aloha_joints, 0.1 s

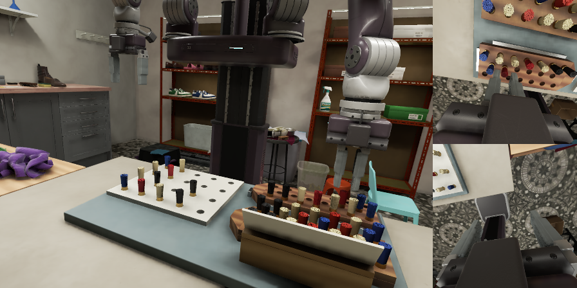R joints 3 23 22 130 0 5 -2, 317 -201 249, 0 0 -100, 0 -100 0, 94. L joints 33 52 40 70 0 18 -33, 399 409 94, 1 0 -100, 1 -100 0, 19. Torso joints 901. Base. Camera 915 362 270, -88 -39 -25, -42 91 6
[0.578, 0.904, 0.693, 1.223, 0.003, 0.311, -0.570, 0.21, 0.048, 0.404, 0.377, 2.276, -0.007, 0.085, -0.041, 1.00, 0.901, 0.000, 0.000, 0.000]

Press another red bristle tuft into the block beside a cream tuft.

[0.580, 0.904, 0.693, 1.223, 0.003, 0.312, -0.571, 0.01, 0.048, 0.404, 0.377, 2.275, -0.006, 0.086, -0.042, 1.00, 0.901, 0.000, 0.000, 0.000]
